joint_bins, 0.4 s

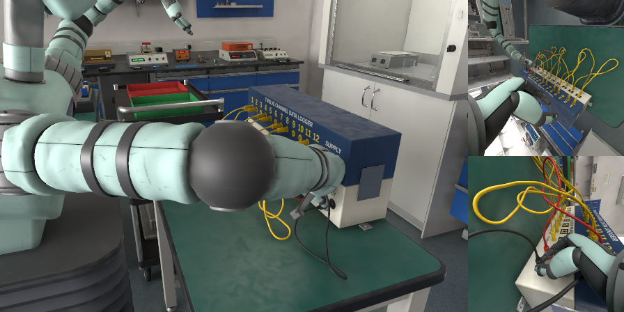R joints 95 67 -97 92 -61 19 97, 631 -174 55, 58 2 -82, 4 100 5, 1, tips 15 30 104, 14 49 105, 6 38 52. L joints 151 103 -100 102 -89 98 73, 462 350 404, 65 28 -71, 0 93 37, 9, tips 13 -24 104, 13 -55 105, 5 -37 62. Torso joints 178. Base. Camera 218 -733 458, 31 87 -39, 94 -34 -1

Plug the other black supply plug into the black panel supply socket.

133 132 121 136 125 122 137 4 128 115 133 126 141 133 128 128 128 129 129 128 129 127 129 128 28 128 128 128 128 128 128 128 128 128 128 128 128 128
